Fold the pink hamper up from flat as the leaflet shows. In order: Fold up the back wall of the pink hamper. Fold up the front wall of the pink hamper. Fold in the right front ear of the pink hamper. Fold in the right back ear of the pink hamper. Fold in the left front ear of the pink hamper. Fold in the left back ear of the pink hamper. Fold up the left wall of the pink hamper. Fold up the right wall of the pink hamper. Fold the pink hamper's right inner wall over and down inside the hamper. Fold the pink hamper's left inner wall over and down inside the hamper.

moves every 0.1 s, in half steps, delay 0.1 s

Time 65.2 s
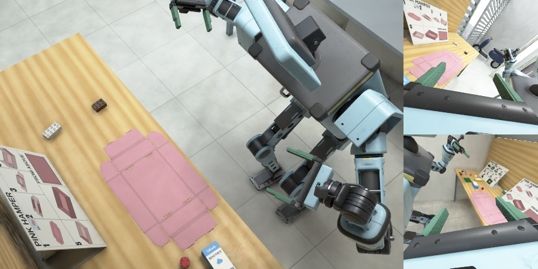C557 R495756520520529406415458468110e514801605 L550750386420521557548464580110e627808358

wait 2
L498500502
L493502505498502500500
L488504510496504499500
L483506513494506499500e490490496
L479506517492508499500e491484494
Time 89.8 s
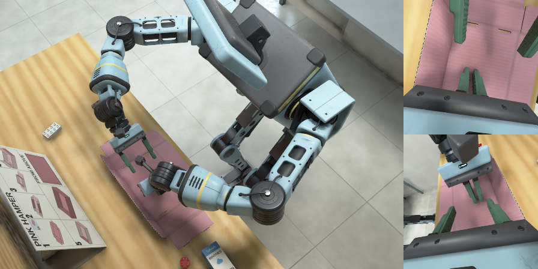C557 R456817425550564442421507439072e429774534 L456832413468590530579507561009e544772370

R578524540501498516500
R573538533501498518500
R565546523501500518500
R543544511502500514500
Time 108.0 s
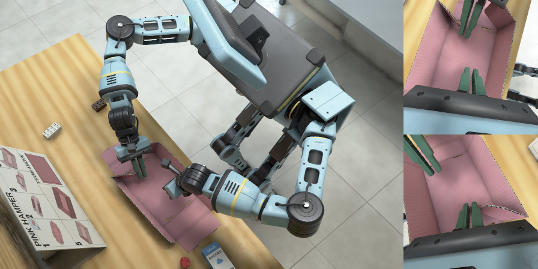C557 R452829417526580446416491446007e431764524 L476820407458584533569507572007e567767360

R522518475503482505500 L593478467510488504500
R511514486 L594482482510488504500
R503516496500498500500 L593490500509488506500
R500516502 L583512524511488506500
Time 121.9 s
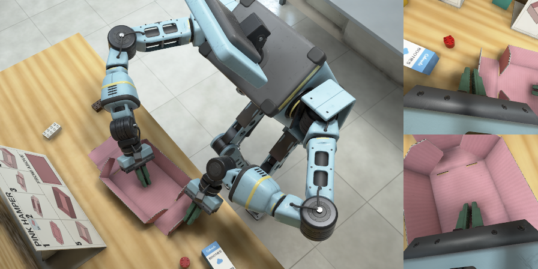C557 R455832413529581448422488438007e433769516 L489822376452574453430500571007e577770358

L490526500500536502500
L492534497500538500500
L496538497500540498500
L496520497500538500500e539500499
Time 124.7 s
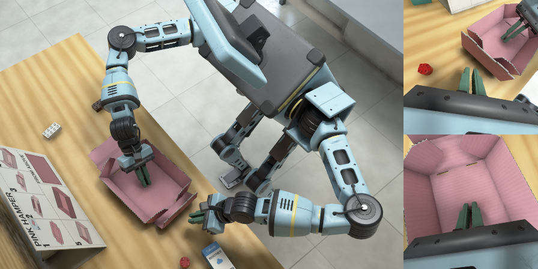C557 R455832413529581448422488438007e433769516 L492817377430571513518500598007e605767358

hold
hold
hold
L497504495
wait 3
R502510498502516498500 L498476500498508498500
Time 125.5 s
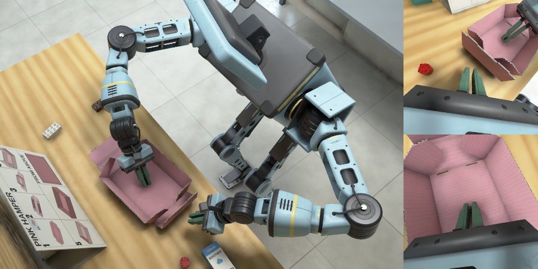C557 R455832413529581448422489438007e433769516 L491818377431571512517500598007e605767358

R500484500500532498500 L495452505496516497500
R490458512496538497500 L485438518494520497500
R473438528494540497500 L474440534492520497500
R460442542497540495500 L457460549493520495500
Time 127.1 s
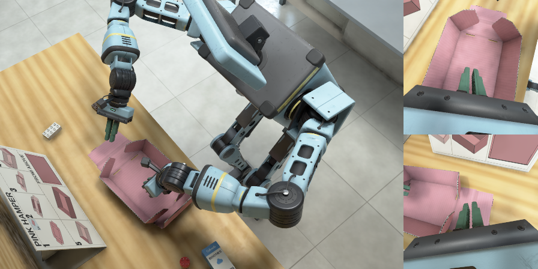C557 R420814448471575441408496540007e433756556 L455821410451581533566510575007e553764366

R449536550496538497500e502524527 L483546507500504500500
R457552537496538497500e497524506 L491530503
R468564521498534498500e492528488 L498524500
R481552507500520498500 L500518498
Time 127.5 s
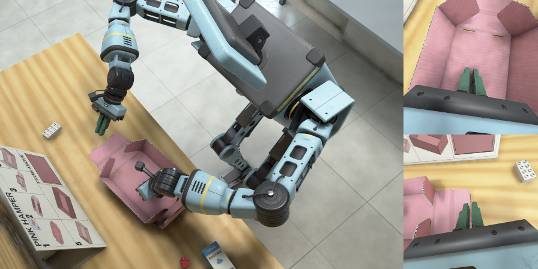C557 R409822458456574449423499564007e433761561 L451831412454582535570510571007e547770368

R490536500 L500524498
R494522497 L500524498
R498516498 L500524498498500498500
R498510498
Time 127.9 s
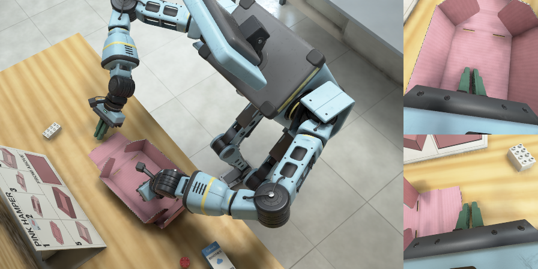C557 R406831459452574453429500571007e432765558 L450831412452581535570510571007e548771368

R498510498
R498512498
R498512500
R498512500
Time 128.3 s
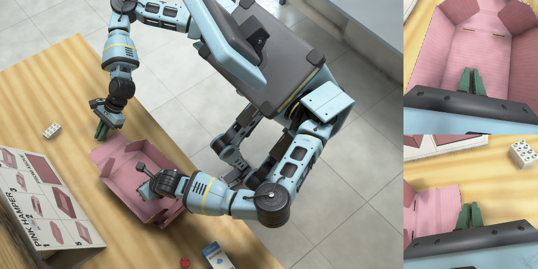C557 R406832459452574453429500571007e432766558 L451831412452581535570510571007e548771368

R498516500
hold
hold
R503514494 L500530498
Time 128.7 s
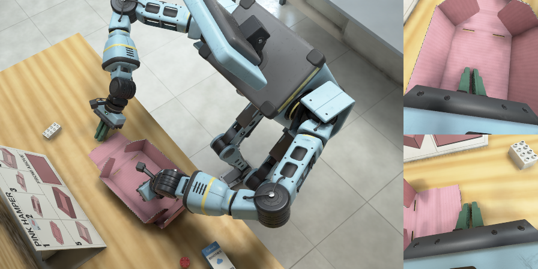C557 R406832459452573452429500571007e432766558 L451831412452581535570511571007e548772368

R508510491 L500536500
R511508486 L498536500
R513504484 L498536502
R508502487
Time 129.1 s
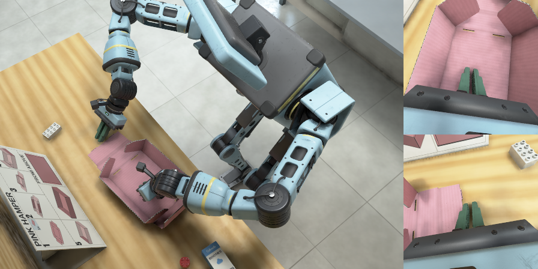C557 R407832458451573453430499571008e432766557 L450832412452580535570511571007e548772368

R504502490 L498536502
hold
hold
R502492490
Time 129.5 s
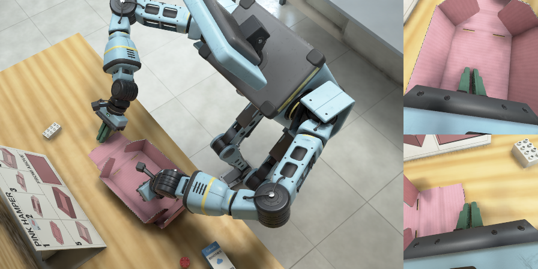C557 R408832457452574453430499571006e431766556 L450832412452581535570511571007e548772368

R502482488498496498500
R504474487e502480498
R507472485
R509470481
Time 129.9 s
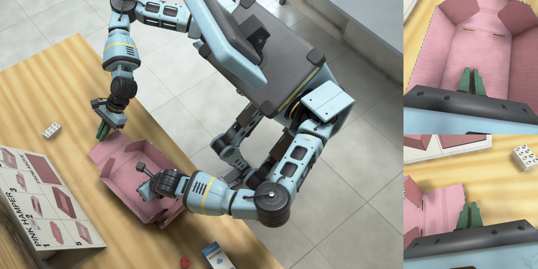C557 R409828457452574453429499571005e432764556 L450832412452581535570511571007e548772368

R514470480
R517472474
R519478475
R512488480
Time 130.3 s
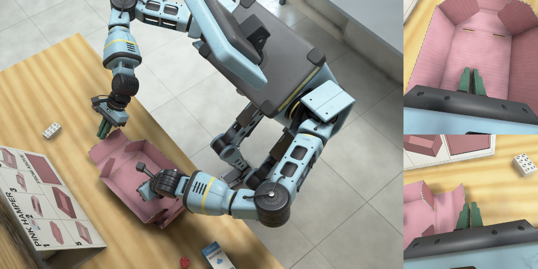C557 R412821454452574453429499571006e432761555 L450832412452581535570511571007e548771368

hold
hold
hold
R487524506
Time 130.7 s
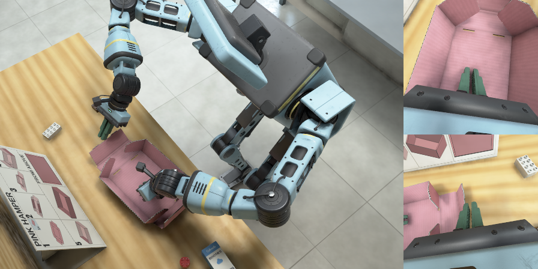C557 R413820453453574453429500570006e432760553 L450832412452581535570511571007e548771368

R475544518e501518518
R470552521e501518520
R475544518
R484532509
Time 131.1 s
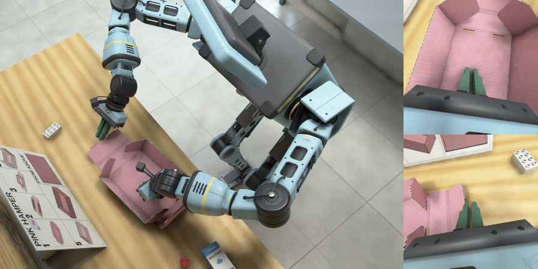C557 R408827457453574452429500570007e432763556 L450832412452581535570511571008e548772368

R493526503
R501512494 L498536502
R506502489
R506486489
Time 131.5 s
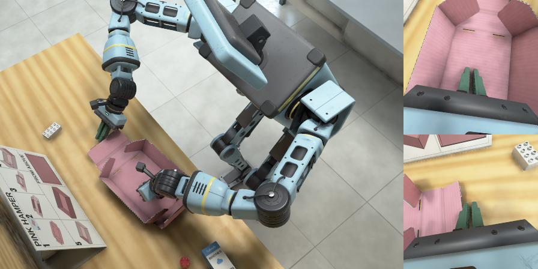C557 R408831457453574452429500570007e432765557 L450832412452580535570511571007e548771368

R506472489
R513462482
R521460475e501472484
R526464468
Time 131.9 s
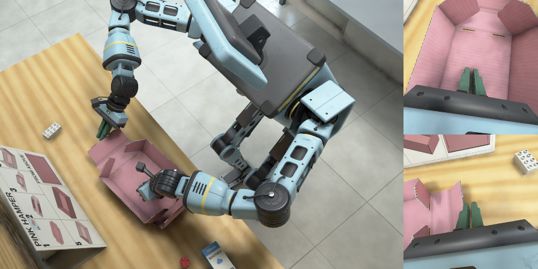C557 R411824454453574452429500570007e432763556 L450832412452581535570511571007e548771368

R528476466
R517500474
R501522484500498500500
R496530487498484500500
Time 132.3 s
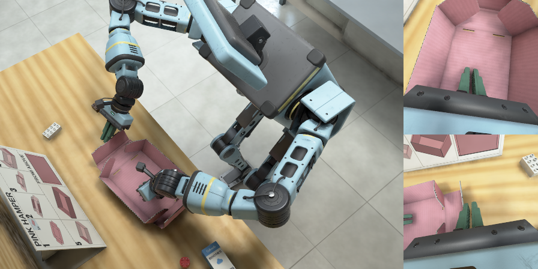C557 R416820449453574452429500570007e431759550 L450832412452581535570511571007e548772368

R500528486498470502500e500510512
R500526490498464502500
R499536492500462500500
R499542496502460498500
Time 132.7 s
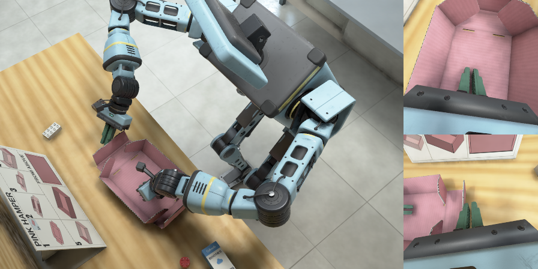C557 R416824448463573442416500554007e432761553 L450832412452581535570511571007e547771368

R497522495498462500500
R498512500498462502500
R499510506498462502500e503506517
R499506506498464502500e503512519
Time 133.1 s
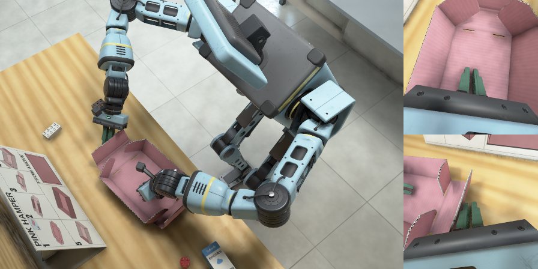C557 R416829447481573434404500528007e432762556 L450832412452581535570511571007e548771368

R499500506498464502500e502522523
R503480507498464502500
R508458501498462500500
R521442485498462500500
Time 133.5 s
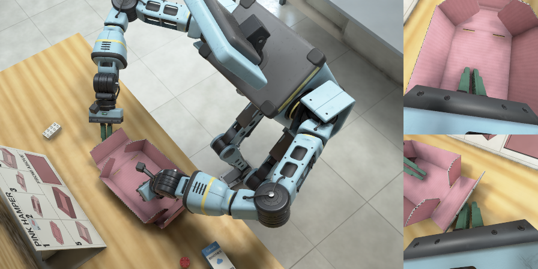C557 R417826449499572430400500501007e432766560 L450832412452581535570511571007e548771368

R536436466496464499500
R552444446498476500500e493478458
R562460434e493464444
R564482432e496464442
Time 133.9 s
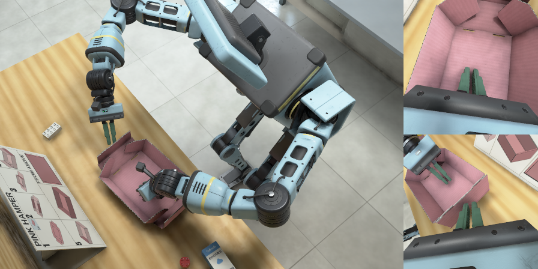C557 R427813441514571431402500480007e432764557 L450832412452581535570511571008e548771368

R559500439e497474445
R535506461
R506504489
R469502525
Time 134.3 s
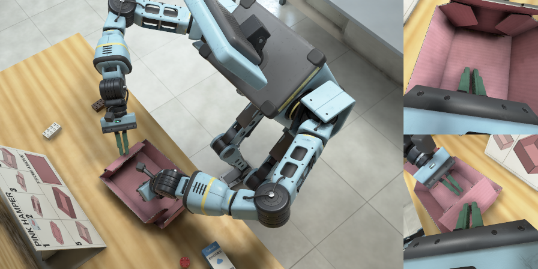C557 R437812431513571431402499480007e431758546 L450832412452580535570511571007e548771368

R440502553
R428520567
R428534565 L498532502
R431532561e506526548 L498506502
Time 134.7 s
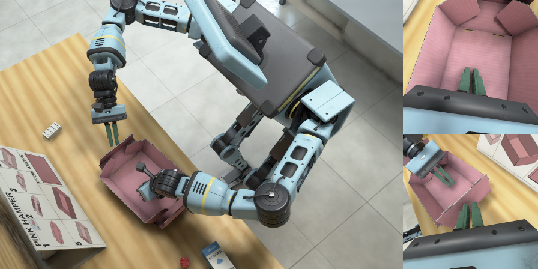C557 R426814442514571431402500480007e431763555 L450832412452581535570511571007e548771368

R440520555 L498480502
R464508532 L498474502
L500482502
R500500500
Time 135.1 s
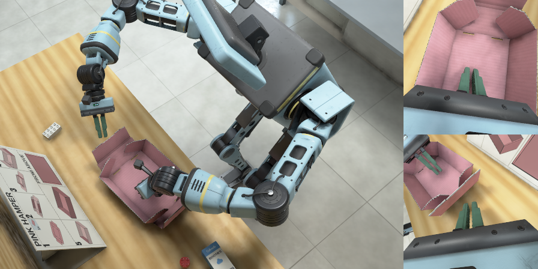C557 R416817451514570431402500480007e433768563 L450828412454582534570510571007e547769369

hold
hold
hold
L502498500
R502500500 L502498502
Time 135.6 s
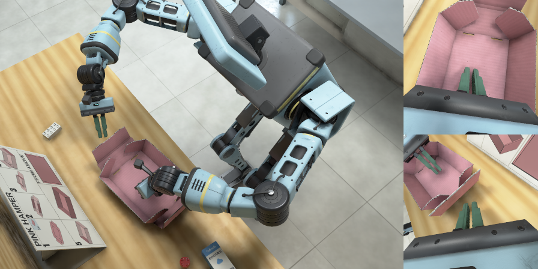C557 R416817451514571431402500480007e433768563 L450828412453582534570510571007e547769369

L502498502
hold
hold
R490500512500500500540 L511484496492500488540
